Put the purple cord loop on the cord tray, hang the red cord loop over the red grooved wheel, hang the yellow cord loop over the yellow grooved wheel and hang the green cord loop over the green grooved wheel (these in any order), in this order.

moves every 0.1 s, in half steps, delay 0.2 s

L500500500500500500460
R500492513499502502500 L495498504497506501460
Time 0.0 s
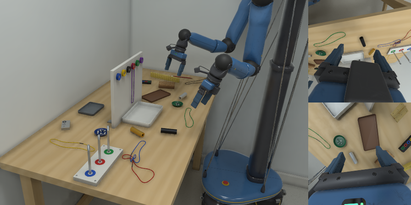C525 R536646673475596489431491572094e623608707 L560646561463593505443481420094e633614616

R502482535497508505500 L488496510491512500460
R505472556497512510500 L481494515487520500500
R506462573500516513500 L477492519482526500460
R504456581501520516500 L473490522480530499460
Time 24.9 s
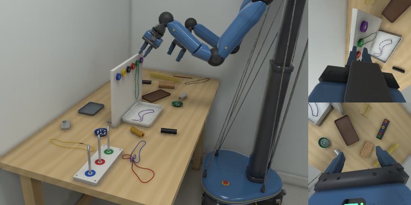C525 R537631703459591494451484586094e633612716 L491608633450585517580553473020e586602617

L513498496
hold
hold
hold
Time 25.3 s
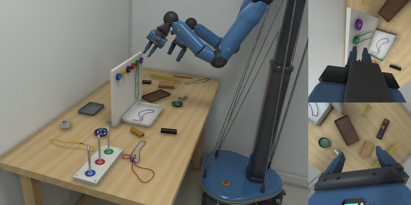C525 R537631703459591494451484586094e633612716 L496607632450585517580553473020e590604616

hold
hold
hold
hold
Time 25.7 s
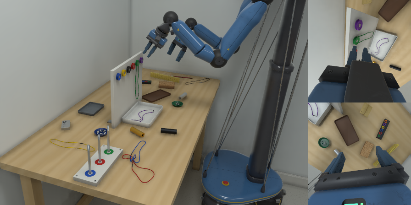C525 R537631703459591494451484586094e633612716 L496607632450585517580553473020e590604616

hold
hold
hold
hold
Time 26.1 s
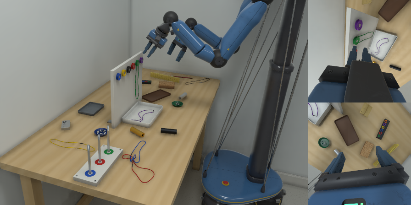C525 R537631703459591494451484586094e633612716 L496607632450585517580553473020e590604616

R508520493502492501462 L519516507494504499500
R516544486502482501500 L537534516489510499500
R525562481499474502500 L554548526485514494500
R531570480499472502500 L566556529481516493500
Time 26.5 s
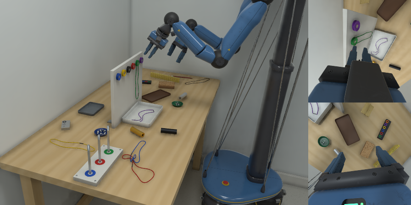C525 R538634701459591493447483583094e634612716 L498610633451586516580551469020e591605617

R528566481501474503500 L569562531482516491500
R522550484501478503500 L568564530487516491500
R512528490 L565562531490518493500
R502508496500496500500 L565562531493520496500
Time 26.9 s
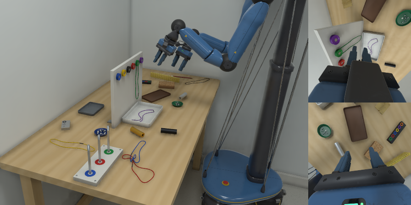C525 R544648697460591485432482571056e643613717 L512623640458590510578542454020e603610619

R500500500 L568564530497522496500
L568564530500522496500
L568562530499520497500
L566560529497518496500
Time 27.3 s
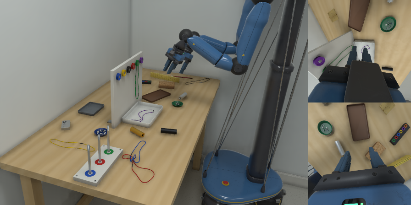C525 R545651697461591484430482569056e646614717 L527637646462592513571537440020e618613617

L556550527496516498500
L542538519497514501500
L524522510
hold
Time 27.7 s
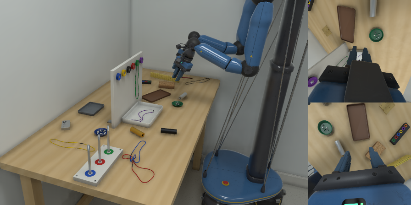C525 R545650697461591484430482569056e646614717 L540649652465593515563535430020e631614613

hold
hold
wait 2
B501504502
B504511505
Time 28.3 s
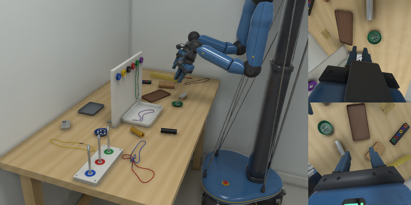C525 R545650697461591484430482569056e646614717 L542651653466593516561535429020e633614612

B506518508
B509525511
B511533514
B513539517
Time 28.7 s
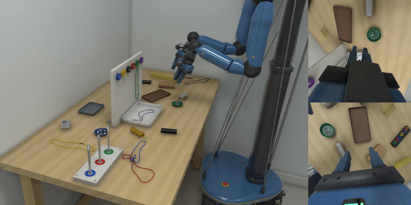C525 R543650692461590483429482568056e642614713 L540650648465593515562535430020e632614608

B514545520
B516550523
B518555524
L499500497 B519558526
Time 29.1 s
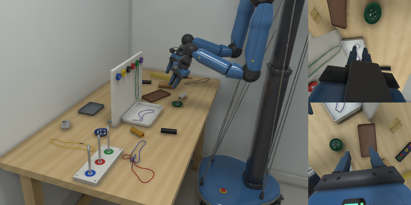C525 R532651670462591481425482564056e631614697 L532651626465593513566535433020e626614591

B520562528
B520564529
B521566529
B521566529
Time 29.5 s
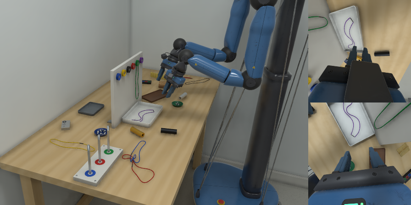C525 R518651636464591478420482558056e615614670 L522651592464593510571535439020e618614564

B521566529
B520565529
B520563528
B519560527
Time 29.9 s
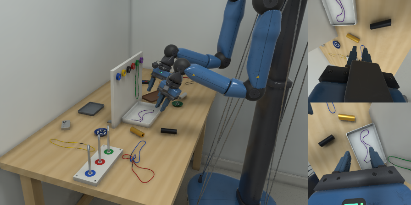C525 R507651595466591475416482550056e599614639 L514651553463593507576535446020e612614534

B518556525
B517551523
L503498504498500499500 B516547521
B514541518
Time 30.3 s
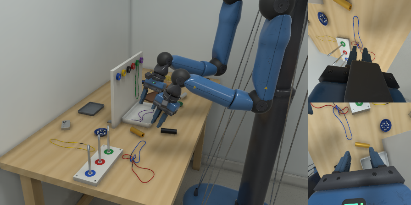C525 R499651558468591473412482543056e588614609 L510651516462593504581535452020e610614506

B511534515
B509528513
B507521510
B505513506
